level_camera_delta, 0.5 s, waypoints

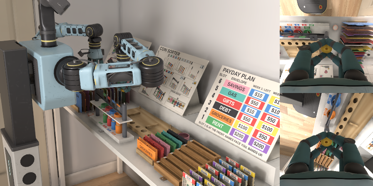R -70 528 1540, 0 100 -1, 61 0 79, 0, tips 19 -6 129, 19 7 129, -19 7 129, -19 -7 129. L -227 530 1796, 0 100 0, -53 0 85, 0, tips 20 4 130, 19 -6 130, -19 -3 128, -19 5 129. Base. Camera 788, 0 34 94, 100 0 0

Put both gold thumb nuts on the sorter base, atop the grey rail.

R501511500500497500501t499505498i500491496m500492497r500508496 L500507500500500500500t499493497i500512494m500507496r500490495 B500500500
